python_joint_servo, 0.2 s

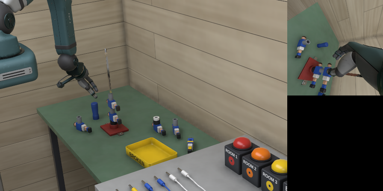R joints -36 65 115 -47 -42, 474 287 883, 46 -17 -87, 37 93 2, 46, tips 15 17 124, 21 77 125, 4 78 125. Torso joints 832. Base. Camera -279 -1469 1600, 46 81 -37, 85 -52 -8
arm.servo_j([-0.627, 1.134, 2.015, -0.820, -0.730])
arm.gripper.move(0.046)
arm.move_thumb(0.015, 0.017, 0.124)
arm.move_index(0.021, 0.077, 0.125)
arm.move_middle(0.004, 0.078, 0.125)
torso.move(0.832)
base.move(0.000, 0.000, 0.000)

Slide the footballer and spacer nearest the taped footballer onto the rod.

arm.servo_j([-0.598, 1.107, 2.101, -0.873, -0.618])
arm.move_thumb(0.015, 0.016, 0.124)
